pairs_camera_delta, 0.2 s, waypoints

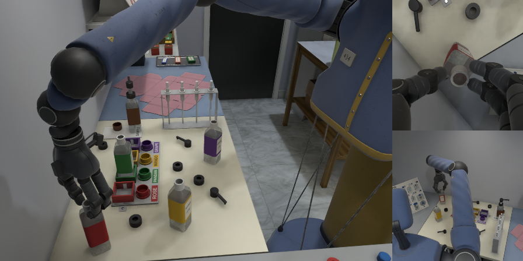R -263 175 715, 1 84 54, 85 28 -44, 31, tips 0 -28 177, 15 26 178, -15 26 178. Base. Camera 710, 0 -83 -55

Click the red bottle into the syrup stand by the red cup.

position x=-1 y=+1 z=-1 rotation rx=+0.0 ry=+0.4 rz=+0.2 grip=-21 thumb thumb_x=+0 thumb_y=+12 thumb_z=+0 index index_x=+0 index_y=-11 index_z=+0 middle middle_x=+0 middle_y=-12 middle_z=+0 | base forward=+0 left=+0 turn_left=+0.0
